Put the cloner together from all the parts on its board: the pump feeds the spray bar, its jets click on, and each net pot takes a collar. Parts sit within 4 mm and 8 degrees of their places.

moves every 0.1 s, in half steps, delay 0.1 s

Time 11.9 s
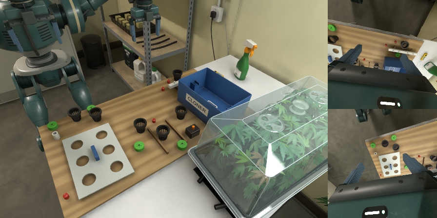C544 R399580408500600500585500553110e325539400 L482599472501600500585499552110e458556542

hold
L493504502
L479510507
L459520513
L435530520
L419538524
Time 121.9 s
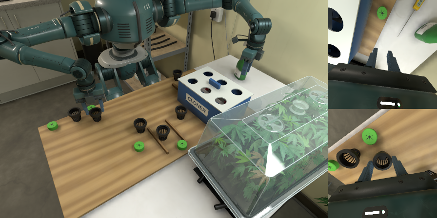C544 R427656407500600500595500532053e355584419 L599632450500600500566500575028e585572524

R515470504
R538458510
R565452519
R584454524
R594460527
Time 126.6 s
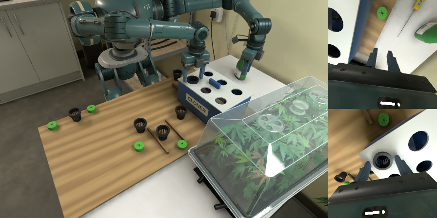C544 R536632437500600499595500532069e464568418 L599632450500600500566500575028e585572524

R459466490
R434474486
R411486480
R398500477e410478453
R395508474
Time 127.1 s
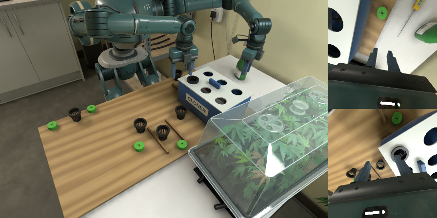C544 R517626433501600499595500532069e447561408 L599632450500600500566500575028e585572524

R396512476
R396516476
R395518477
R395518477e399504478
R396518476e396506486
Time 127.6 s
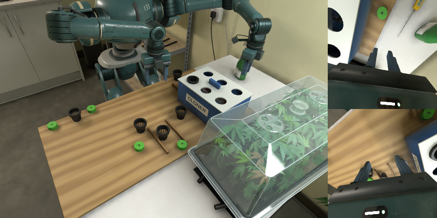C544 R490630426501600499595500532069e421561400 L599632450500600500566500575028e585572524

R396520476e394512492
R398520477e389518498
R399518475e388520508
R399518475e382526516
R399518475e380534524
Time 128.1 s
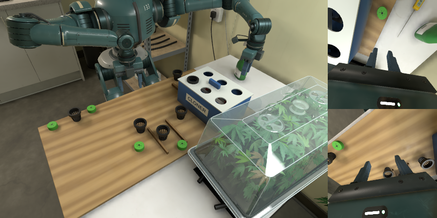C544 R465635421501600499595500532069e397564400 L599632450500600500566500575028e585572524

R396518476e380536537
R398518477
R399516475
R398518474
R398518474500502500500
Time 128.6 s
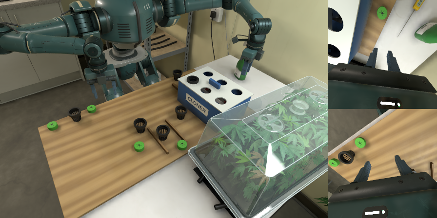C544 R435640414500600500595500532069e360578415 L599632450500600500566500575028e585572524

R398518474
R400518474
R400518474e440558600
R415514478e458548584
R441510484499500502500e479536555
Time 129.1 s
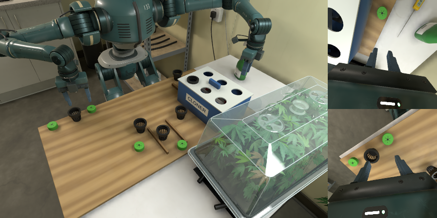C544 R411645409501600501595499531069e343591436 L599632450500600500566500575028e585572524

R468504489e490516528
R485502493e496504512
Re497498503
R498500499
hold
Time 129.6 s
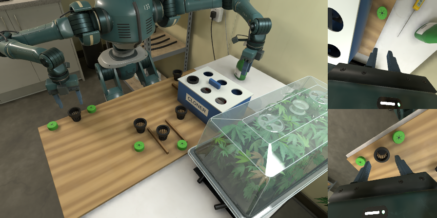C544 R405646407500600500595500531069e340596445 L599632450500600500566500575028e585572524

hold
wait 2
R499510502
R497522503
R497540503
R500548503
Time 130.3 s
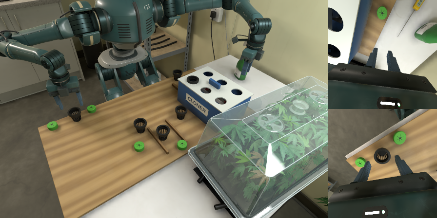C544 R404649407500600500595500531069e340596445 L599632450500600500566500575028e585572524

R500540500e501500498
R500526500e500502500
R500512500e502506501
R500504500e500502500
hold
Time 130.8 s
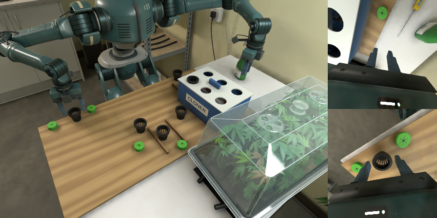C544 R404657407500600500595500531069e340596445 L599631450500600500566500575028e585572524

hold
R500498500500500500483
hold
hold
hold
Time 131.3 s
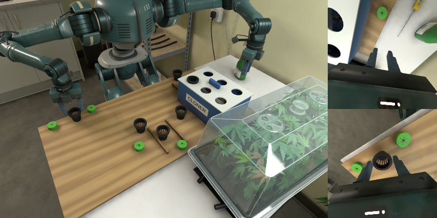C544 R404657407500600500595500531055e340596445 L599632450500600500566500575028e585572524

R500498500
R506484499
R517466501500502500500
R543452504500506500500
R568446508500512500500
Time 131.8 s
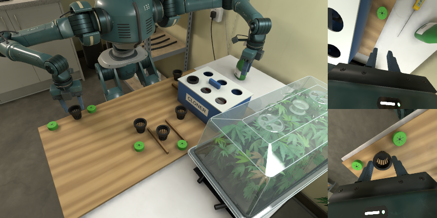C544 R408650408500600500596500529053e341594441 L599632450500600500566500575028e585572524

R592452510500514500500
R604464511502516501500
R608470512503518500500e591426393
R609474511501518498500e598426407
R609474511500518500500
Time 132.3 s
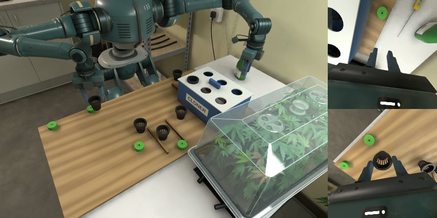C544 R432641410499600500599501517053e356581419 L599631450500600500566500575028e585572524

R609474511500518500500
R611474509501518498500
R611474509501518498500e615454459
R611474509501518498500e615458472
R611472509500516497500e613462483
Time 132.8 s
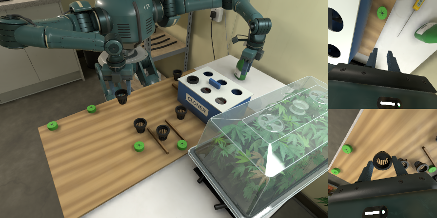C544 R461634412499600500600501500053e386566402 L599632450500600500566500575028e585572524

R611472509500516497500e613474491
R611472509500518500500e611478496
R611474509500518500500e609484505
R611474509500516500500e605486513
R611474509500516497500e602490520
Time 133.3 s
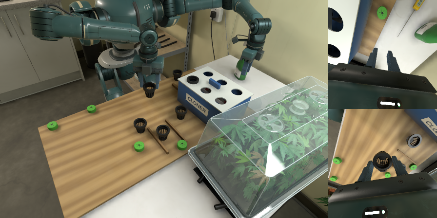C544 R494625415499600500599501483053e422558401 L599632450500600500566500575028e585572524

R611474509498518499500e600492526
R611474509498518499500e602498533
R611476509500518500500e601502540
R611482509500518500500
R612488508498516499500
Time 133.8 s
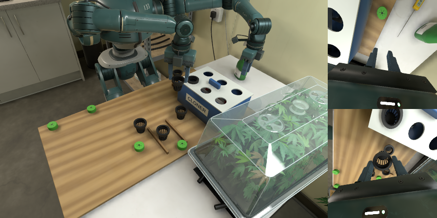C544 R523619418499600500594501467053e449558411 L599632450500600500566500575028e585572524

R610496506500516497500
R606504506498516499500
R580510505498512499500
R552510503498508499500
R525508497
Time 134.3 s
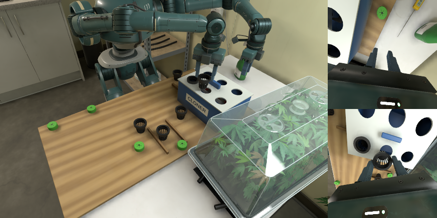C544 R546620420499600501590501456053e472566427 L599632450500600500566500575028e585572524

R512504497498502499500
hold
hold
hold
hold
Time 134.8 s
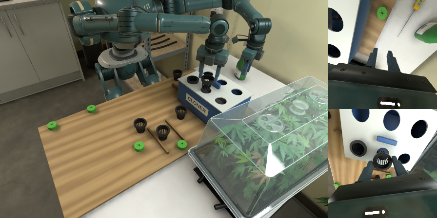C544 R548620420500600500589500455053e473567429 L599632450500600500566500575028e585572524

hold
R501510498499500502500
R501526496
R501552498499500502500
R500568500
R499556502
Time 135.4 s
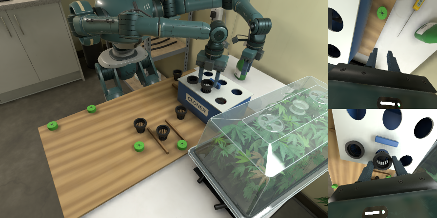C544 R548628420499600499589501455053e474570429 L599632450500600500566500575028e585572524

R500532500
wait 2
R500504500
hold
R500504500500500500514
hold
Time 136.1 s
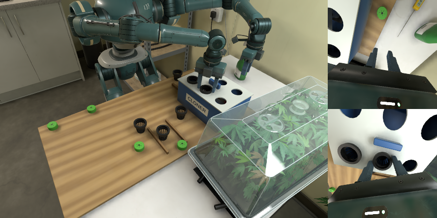C544 R548633420499600499589500455054e474574428 L599632450500600500566500575028e585572524

hold
hold
R500496500
R500482497
R498464496
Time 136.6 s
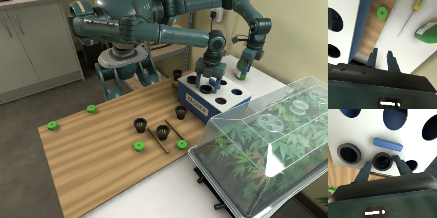C544 R548633420499600499589501455068e474573428 L599632450500600500566500575028e585572524

R493446484
R484438466497500500500
R469446439496500502500
R456458418495500503500
R448468405495500503500 L500500500
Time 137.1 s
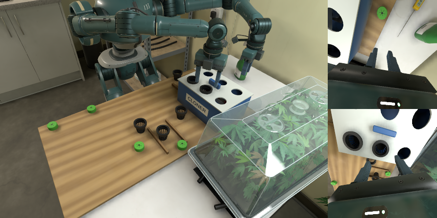C544 R543620410498600497589500455068e469567424 L599632450500600500566500575028e585572524

R448472402493500502500
R448474402492500504500
R448474402492500504500
R448474402495500503500
R450478403495500503500
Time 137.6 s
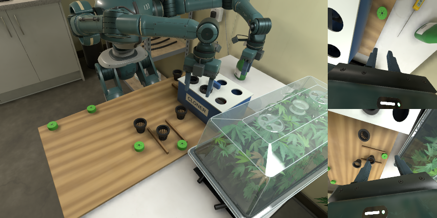C544 R530613387496600492589500455068e462565418 L599632450500600500566500575028e585572524

R460496422495500503500
R470520445495500503500
R482556468
R491586485
R498604496
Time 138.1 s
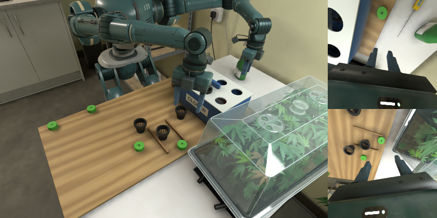C544 R521615369493599488589501455068e460568414 L599631450500600500566500575028e585572524

R500610500e490538487
R500610503e498544490
R500604503e499548494
R502578501
R500550500
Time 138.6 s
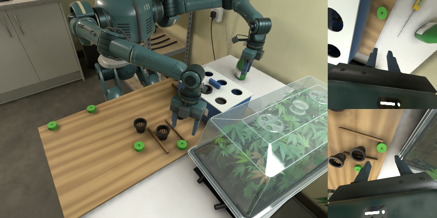C544 R520644369493599488589501455068e458580411 L599631450500600500566500575028e585572524

R500524500
R500512500
hold
hold
hold
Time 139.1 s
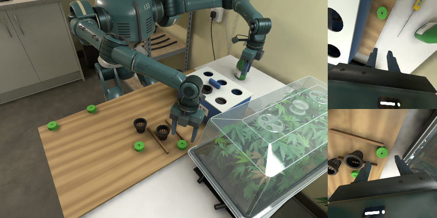C544 R520651369493599487589500455068e459584411 L599632450500600500566500575028e585572524

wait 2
R500510500501500498500
R500524503
R500546503
R502562501
R500552500
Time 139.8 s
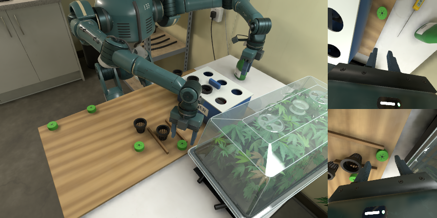C544 R520658369494599488589500455068e459587411 L599632450500600500566500575028e585572524

R500530500
R500510500
R500504500
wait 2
R500500500500500500469
hold
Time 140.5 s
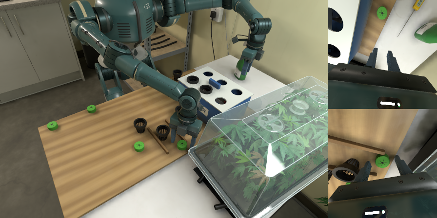C544 R520664369494599488589500455068e461592413 L599632450500600500566500575028e585572524

hold
hold
hold
hold
R500496500
